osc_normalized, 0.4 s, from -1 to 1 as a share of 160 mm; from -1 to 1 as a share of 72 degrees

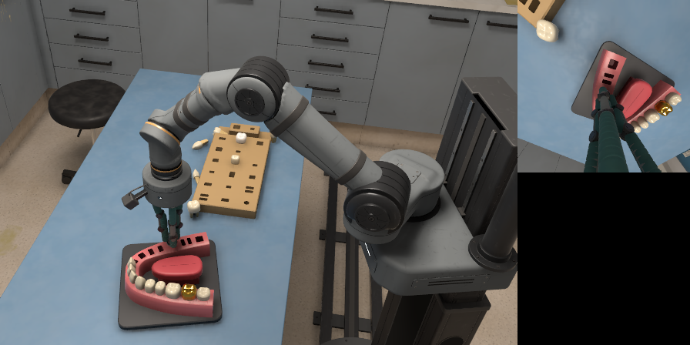R 547 -75 928, 0 0 -100, -95 31 0, 14. Base. Camera 505 818 1869, -13 -76 -64, -99 12 5

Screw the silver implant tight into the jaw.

[0.000, 0.000, 0.004, 0.000, -0.005, -0.636, 1.00, 0.000, 0.000, 0.000]
